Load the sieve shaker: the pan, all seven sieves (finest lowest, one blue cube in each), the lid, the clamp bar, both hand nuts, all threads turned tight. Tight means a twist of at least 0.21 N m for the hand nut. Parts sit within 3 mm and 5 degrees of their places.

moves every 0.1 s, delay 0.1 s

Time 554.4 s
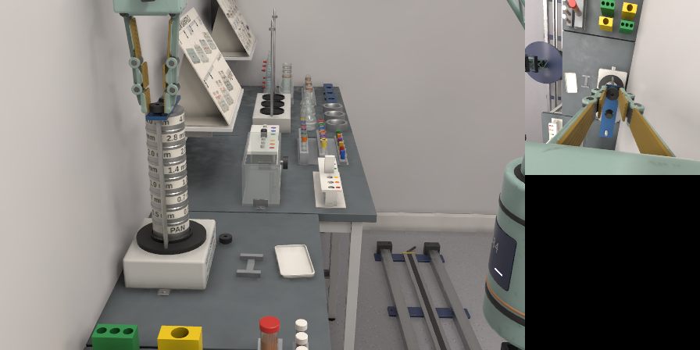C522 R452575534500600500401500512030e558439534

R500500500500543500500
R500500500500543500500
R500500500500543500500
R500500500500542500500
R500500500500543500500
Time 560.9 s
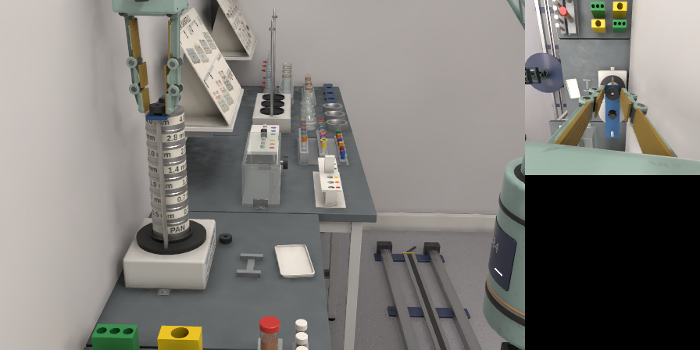C522 R452575534500600500401500510040e558439534

R500501500500458500500
R500500500500459500500
R500500500500463500500
R500500500500477500500
hold
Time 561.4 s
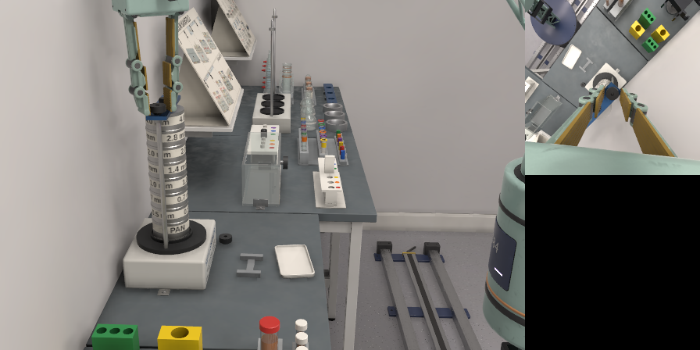C522 R452576534500600500418500443040e558439534

hold
hold
R500500500500500500481
hold
hold
hold
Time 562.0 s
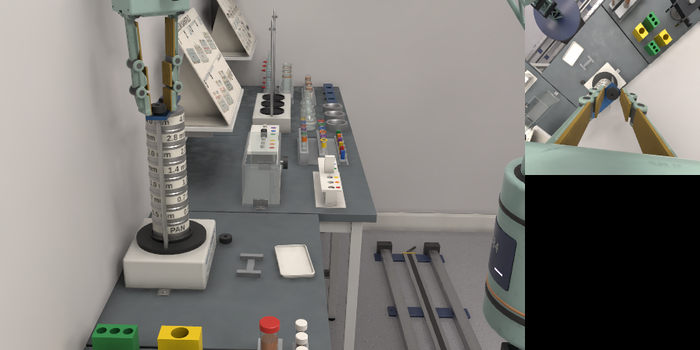C522 R452576534500600500420500440036e558439534

hold
hold
R500500500500504500500
R500500500500519500500
R500500500500533500500
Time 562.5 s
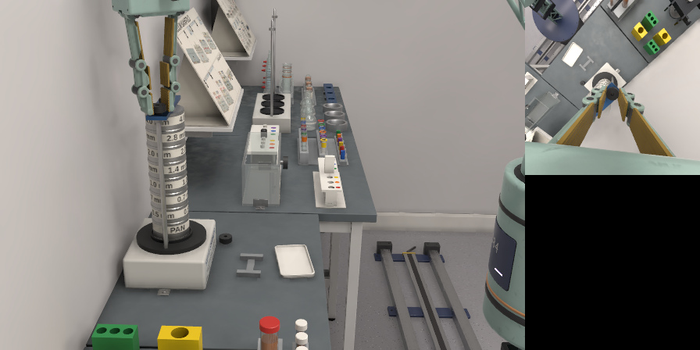C522 R452576534500600500417500444030e558439534

R500500500500540500500
R500500500500541500500
R500500500500541500500
R500500500500541500500
R500500500500541500500
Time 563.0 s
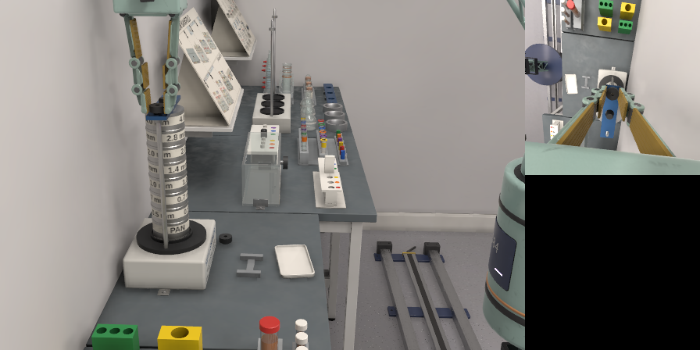C522 R452576534500600500401500514030e558439534

R500499500500541500500
R500499500500542500500
R500499500500541500500
R499499500500541500500
R499499500500541500500
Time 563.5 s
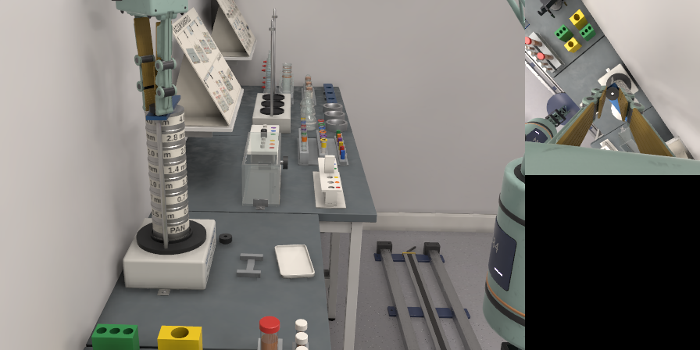C522 R452576534500600500437500578030e558439534

R499499500500541500500
R499499500500541500500
R499499500500542500500
R499499500500542500500
R499499500500541500500
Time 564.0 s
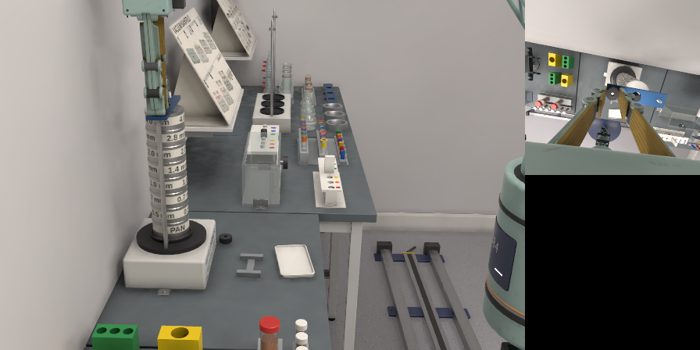C522 R452576534500600500508500600030e558439534

R499499500500541500500
R499499500500541500500
R499499500500541500500
R500499500500539500500
R500499501500534500500
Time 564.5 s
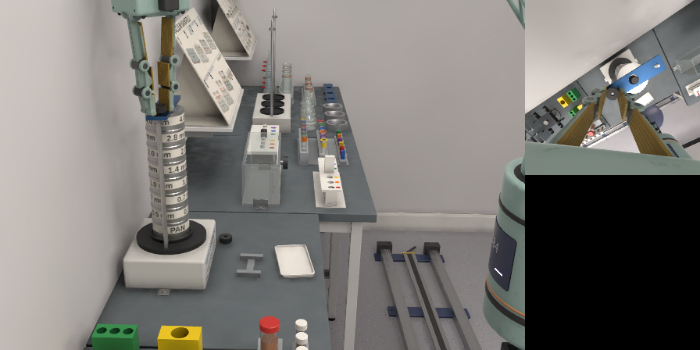C522 R452576534500600500573500568030e558439534

R500499501500529500500
R500499500500527500500
R500499500500527500500
R500499500500527500500
R500499501500527500500
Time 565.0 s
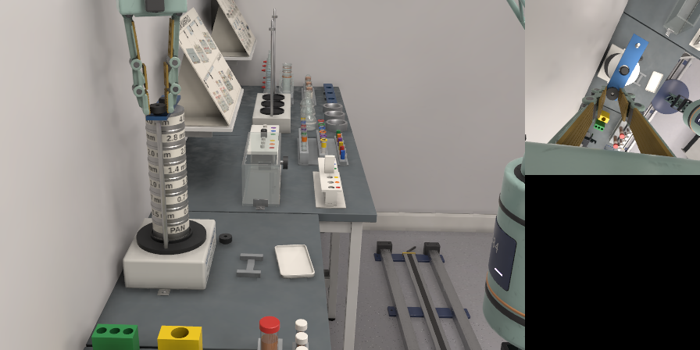C522 R452576534500600500597500524031e558439534

R500499500500527500500
R500499499500526500500
R500500499500526500500
R500500500500526500500
R500500501500526500500
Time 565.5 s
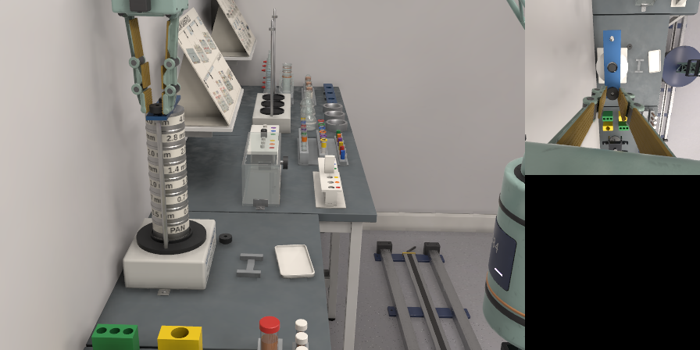C522 R452576534500600500597500477029e558439534

R500500501500523500500
R500500500500514500500
hold
hold
R499500500500501500510
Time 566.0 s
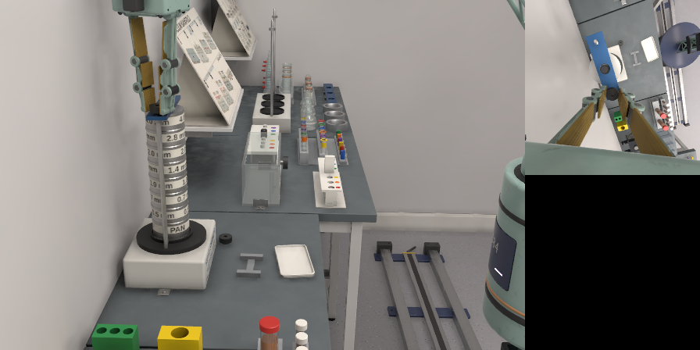C522 R452576534500600500589500454030e558439534

hold
hold
hold
hold
R501499500
R500498500
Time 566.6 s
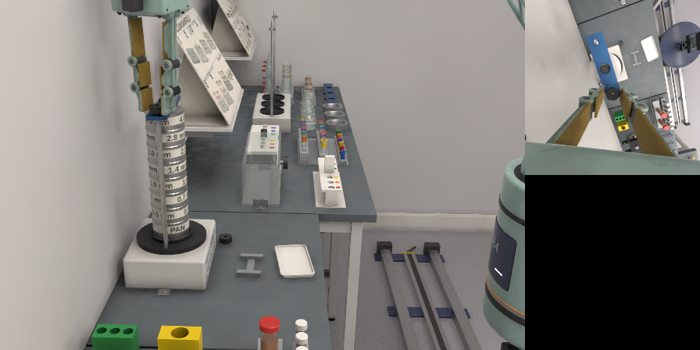C522 R452576534500600500588500453041e558439534

R500494500
R500489500
R502480500500499500500
R504475501500498500500
R509480503500495500500
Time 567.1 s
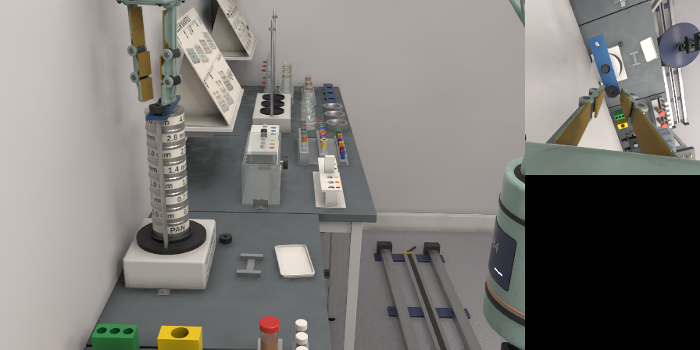C522 R452569534500600500589500454041e560438534

R515490504500491499500
R521498506500486499500
R526503508500483500500
R528505510500482500500
R527508511500481499500
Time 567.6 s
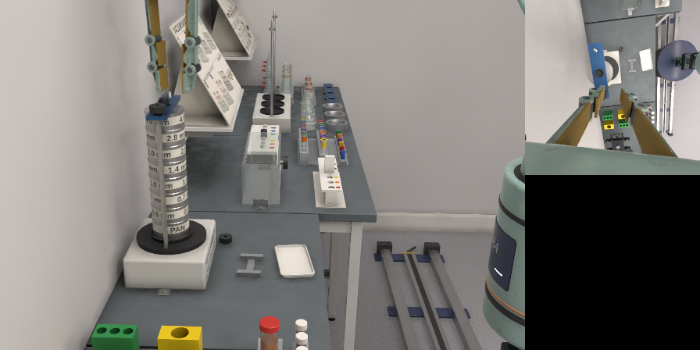C522 R462566537499600500597501474041e569432535

R523512511500481499500
R523514512500481499500
R520517512500481499500
R518520512501481499500
R516523513501481499500
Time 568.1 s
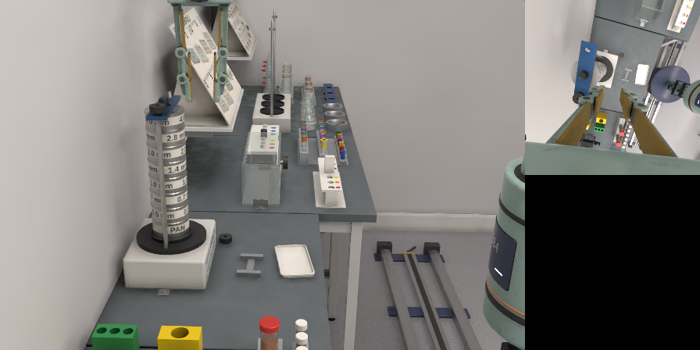C522 R474573543499600499600501509041e576428538

R514525514501481499500
R511529515500481499500
R510533514500481500500
R508535515500481500500
R506539516501481500500
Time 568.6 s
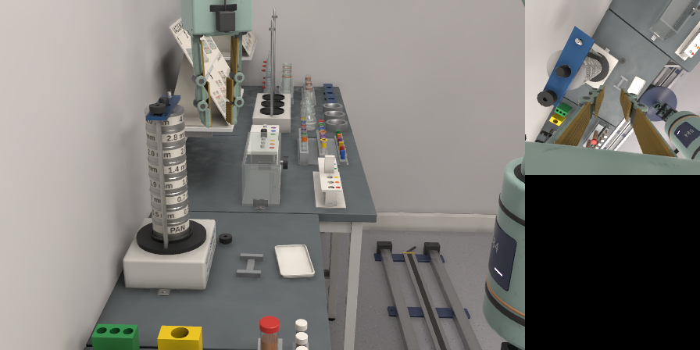C522 R481588550500600499590500543041e573430541

R503542516501481500500
R502542516501481500500
R502543517500482500500
R501544517500482501500
R502543517501481501500
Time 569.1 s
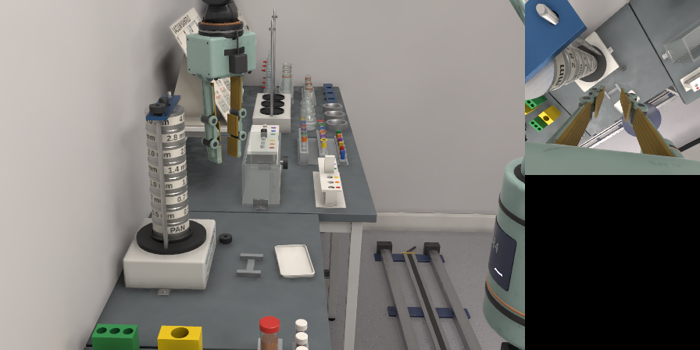C522 R482611559501600499570500571041e561438547

R502543517501481501500
R502543516501481501500
R502542517501481501500
R502543517501481501500
R502544517501481501500
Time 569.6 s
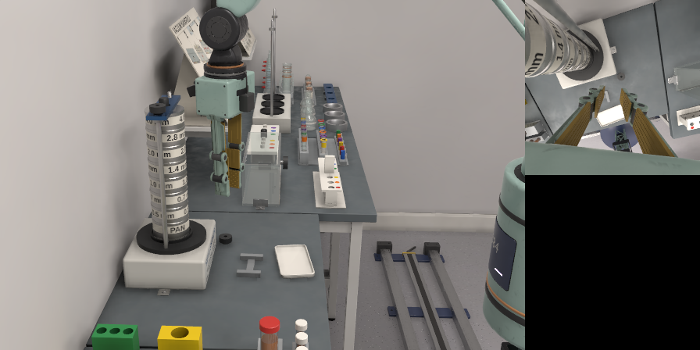C522 R483633568501600500541500591041e548449554

R502542515500481501500
R501539514500481501500
R498533513501481501500
R496527510501481501500
R494520506501483501500
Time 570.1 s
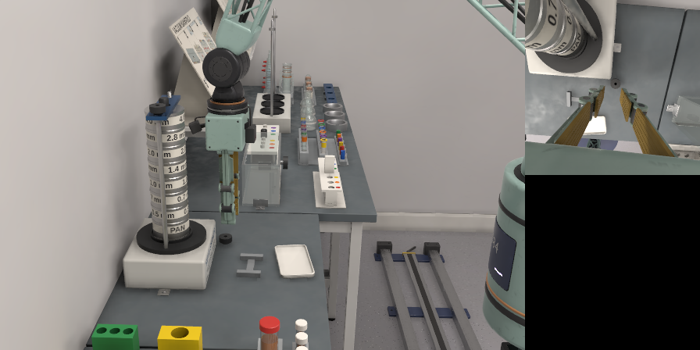C522 R483654575500600499507501600041e536463563

R493514504501485501500
R494508502501488500500
R495504501501492500500
hold
R500501500500499501500
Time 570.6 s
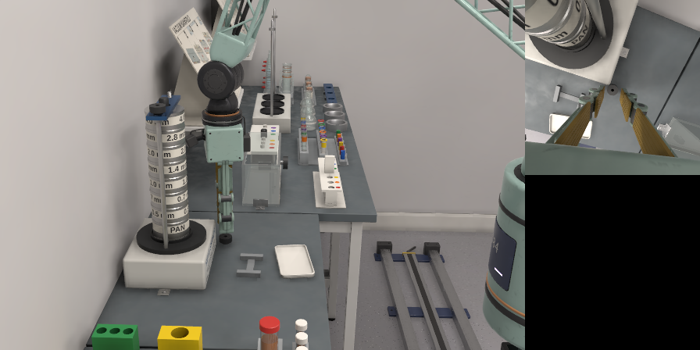C522 R480659577501600500485500599041e531469564

hold
hold
R500504500
R500509500
R500515500
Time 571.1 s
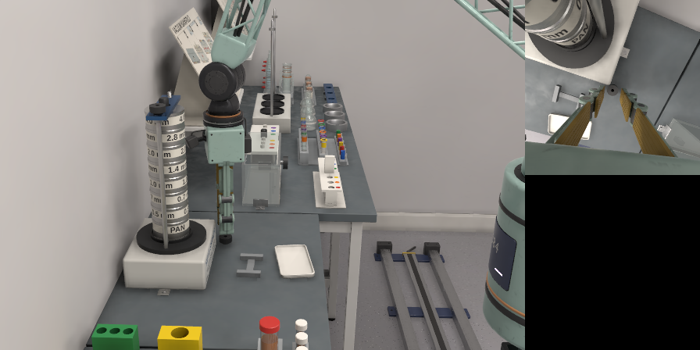C522 R480660577500600500485500599041e531469564

R500517500
R500515500
R500511500
R500506500
hold
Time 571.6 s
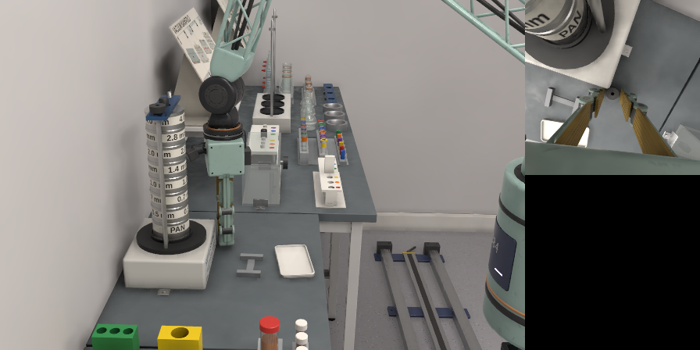C522 R480668577500600500485500599041e526475565

hold
hold
R500500500500500500480
hold
hold
hold
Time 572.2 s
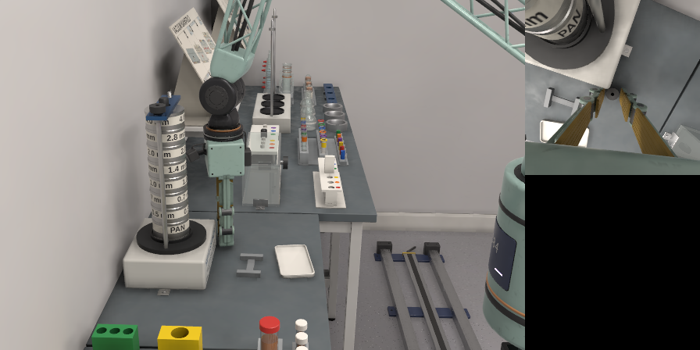C522 R480668577500600500485500599033e526475565

hold
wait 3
R500498500
R500492500
R500485500500499500500
R501474500500496500500
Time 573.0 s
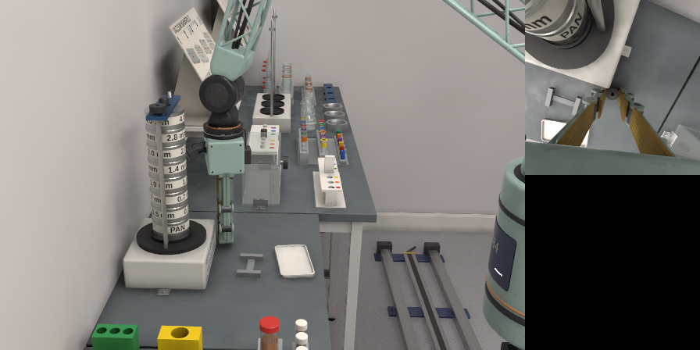C522 R480666577500600500485500599029e527474565

R501465499500493499500
R501455498500488499500
R501451497500484499500
R502447497500481499500
R502443497500480499500
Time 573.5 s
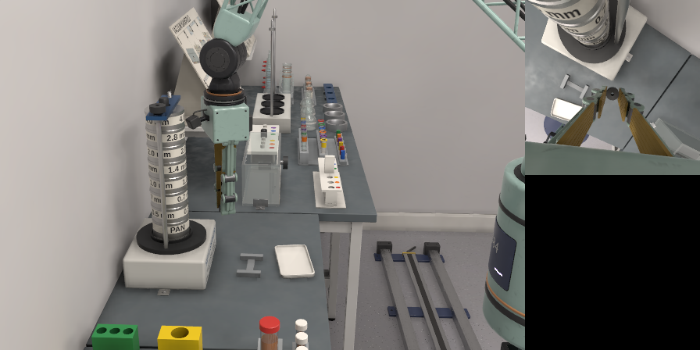C522 R481645576499600500465499594029e538460562

R502443497499480499500
R502443497499480499500
R501443497500480499500
R501443496500480498500
R501444496500480498500
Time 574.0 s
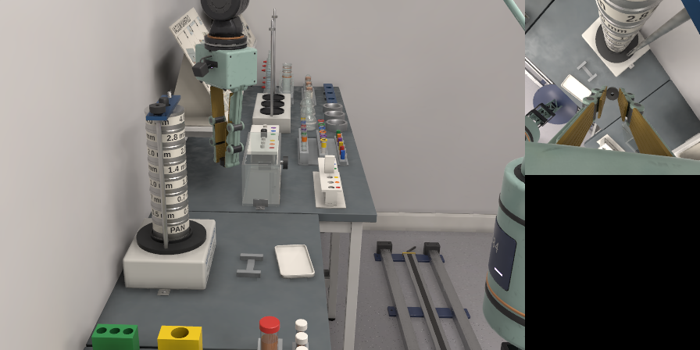C522 R482615574499600500434499575029e557442557

R501445497500480499500
R499446496500480499500
R494449494499480499500
R487455492499480499500
R483460490500480499500
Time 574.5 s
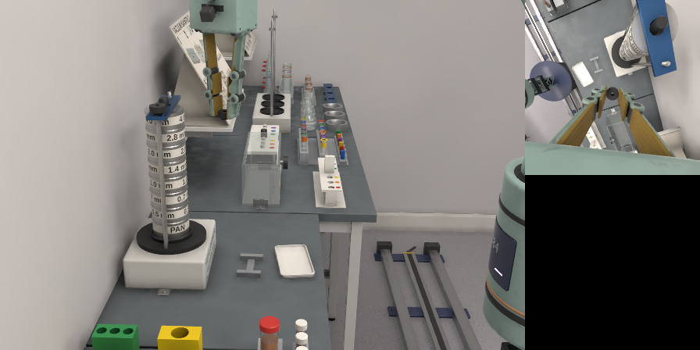C522 R481587572499600500412499547029e572431552

R477465488500480499500
R471470487500480499500
R464477485500480500500
R460482483499480500500
R461488484499483501500
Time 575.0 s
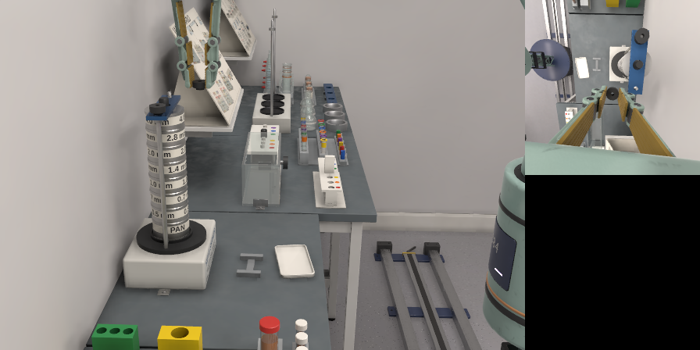C522 R467570566501600500401501513029e571431548

R466493486500486501500
R475497490500491502500
R483499493500495502500
R492500497499498501500
R497500499499499501500
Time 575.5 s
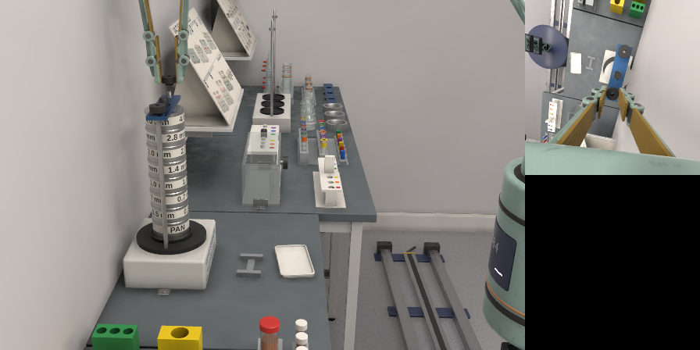C522 R454567560501600501400501494029e562437545

hold
hold
R500502506
R499505512
R499508513
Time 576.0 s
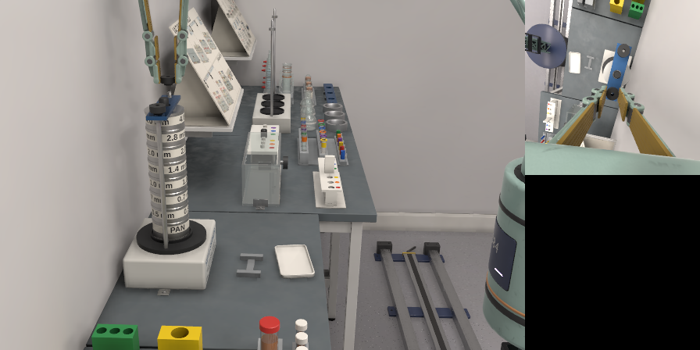C522 R454568561500600500400500494029e561437546

R499511510
R500511506
R500510502
R500508500
R500507499
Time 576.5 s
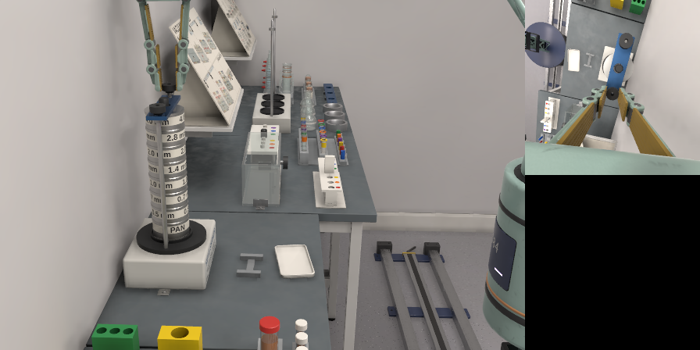C522 R453573565500600499400500494029e559439549

R500505500
hold
hold
R500502500500517500500
R500502500500533500500
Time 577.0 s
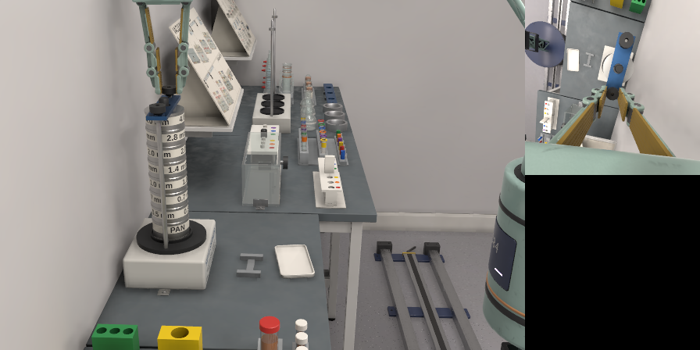C522 R453574565500600500400500496029e559439548

R500501500500541500500
R500501500500542500500
R500501500500542500500
R500501500500542500500
R500501500500542500500
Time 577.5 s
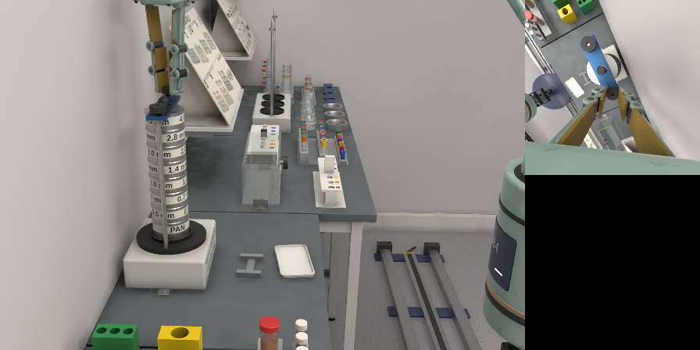C522 R453574565500600500423500564029e559439548

R500501500500542500500
R500501500500541500500
R500501500500541500500
R500501500500541500500
R500501500500542500500
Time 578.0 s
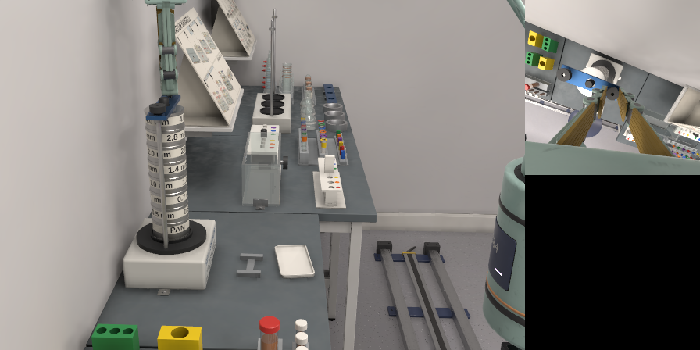C522 R453574565500600500488500599029e559439548

R500501500500542500500
R500501500500542500500
R500501500500541500500
R500501500500541500500
R500501500500542500500
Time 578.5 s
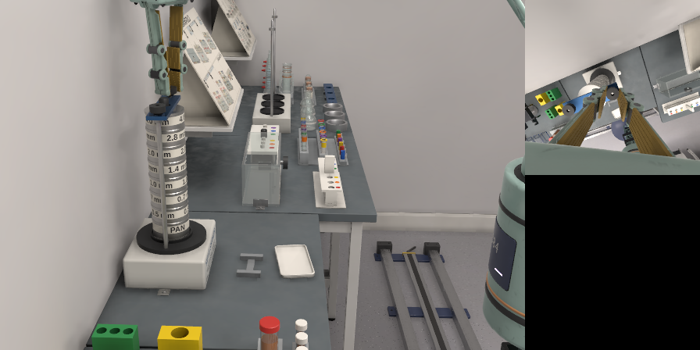C522 R453574565500600500560500580029e559439548

R500501500500542500500
R500501500500541500500
R500501500500541500500
R500501500500541500500
R500501500500542500500
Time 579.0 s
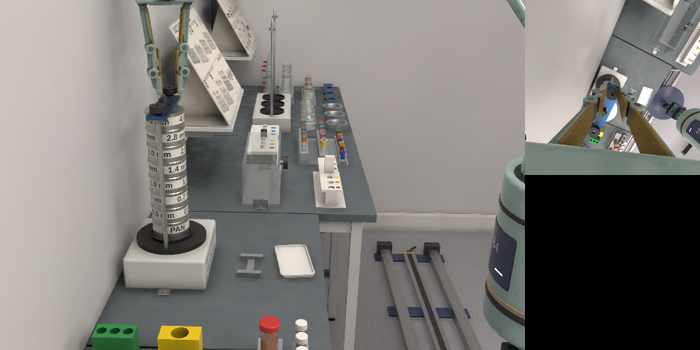C522 R453574565500600500598500517029e559440548

R500501500500542500500
R500501500500541500500
R500501500500541500500
R500501500500542500500
R500501500500542500500
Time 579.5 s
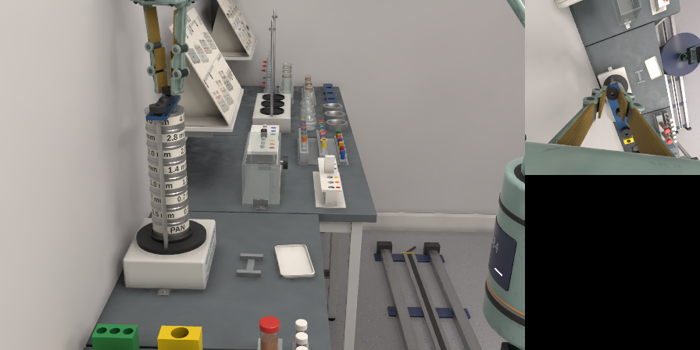C522 R453574565500600500583500445029e559440548

R500501500500541500500
R500501500500541500500
R500501500500542500500
R500501500500541500500
R500501500500528500500
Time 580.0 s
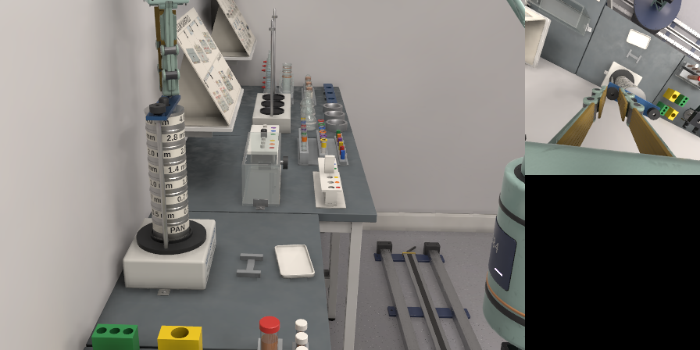C522 R453574565500600500522500403029e559440548

hold
R500501500500502500500
hold
hold
R500501500500499500511
hold
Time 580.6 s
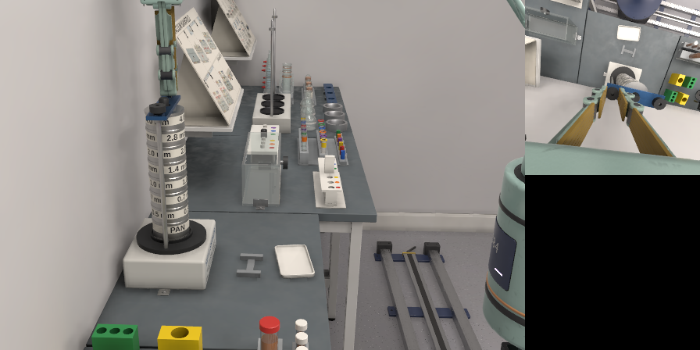C522 R453574565500600500505500400029e559440548

hold
hold
R500500500500499500500
R500500500500486500500
R500500500500469500500
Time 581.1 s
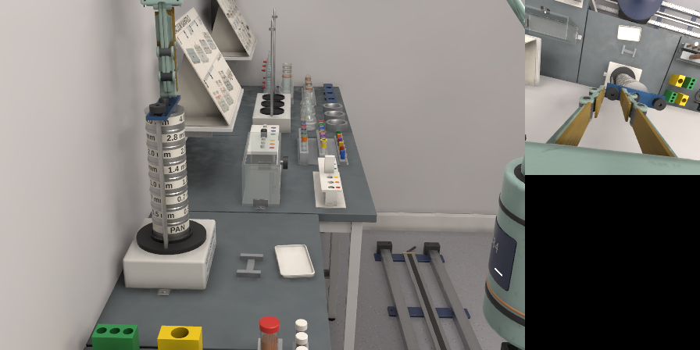C522 R453575565500600500507500400040e559440548

R500500500500459500500
R500500500500457500500
R500500500500457500500
R500500500500458500500
R500500500500458500500
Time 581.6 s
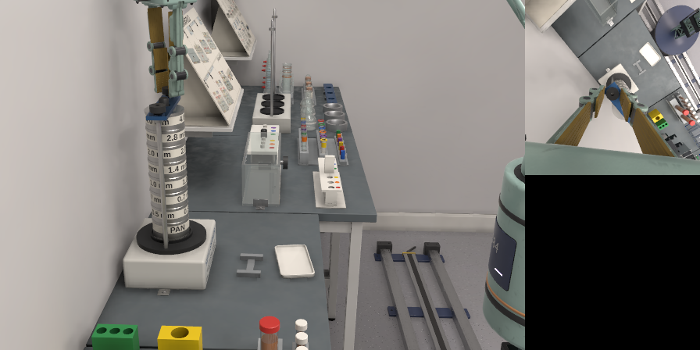C522 R453575565500600500573500431040e559440548

R500500500500457500500
R500500500500457500500
R500500500500458500500
R500500500500457500500
R500500500500457500500
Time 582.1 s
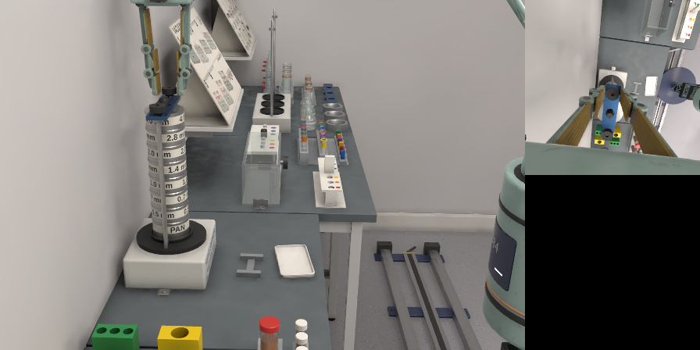C522 R453575565500600500600500502040e559440548

R500500500500457500500
R500500500500458500500
R500500500500458500500
R500500500500457500500
R500500500500457500500
